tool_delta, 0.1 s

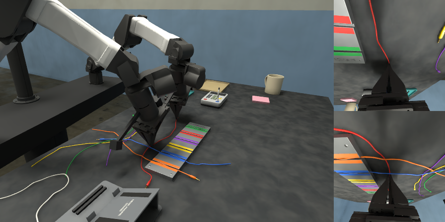R -41 345 546, 29 87 40, -81 -1 59, 1. L 46 345 736, 11 94 33, -95 0 32, 0. Camera 361, 1 40 92, 100 -2 0

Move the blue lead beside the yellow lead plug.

R488501501502500502499 L490488494504499509500
